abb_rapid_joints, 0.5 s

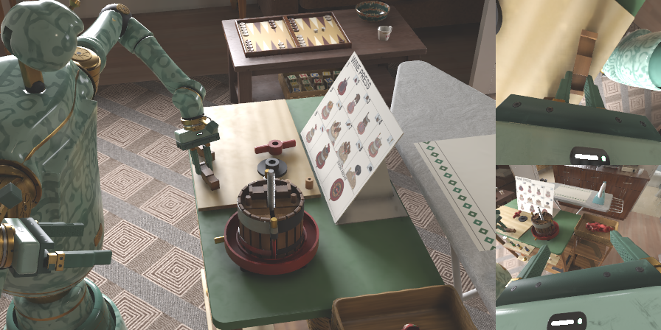R joints 9 56 78 136 -105 121 -52, 298 -378 451, 77 51 -38, 61 -75 26, 110. L joints 84 92 -110 124 -116 50 -38, 338 373 36, 17 -26 -95, -84 -54 0, 23. Torso joints 281. Base. Camera 636 -1128 1172, -9 80 -60, 100 10 -3
T_ROB_R: MoveAbsJ [8.6,56.0,77.7,135.8,-104.9,120.6,-52.4], vmax, fine, tool0;
T_ROB_R: g_MoveTo 110.0;
T_ROB_L: MoveAbsJ [84.0,92.3,-110.5,124.1,-116.4,50.5,-38.5], vmax, fine, tool0;
T_ROB_L: g_MoveTo 23.4;
Set_torso [281.2];
Set_base [0.0,0.0,0.0];

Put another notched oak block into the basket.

T_ROB_R: MoveAbsJ [8.6,56.0,77.8,135.8,-104.8,120.6,-52.5], vmax, fine, tool0;
T_ROB_L: MoveAbsJ [84.8,94.0,-108.7,125.6,-115.4,53.4,-40.2], vmax, fine, tool0;
T_ROB_L: g_MoveTo 0.0;
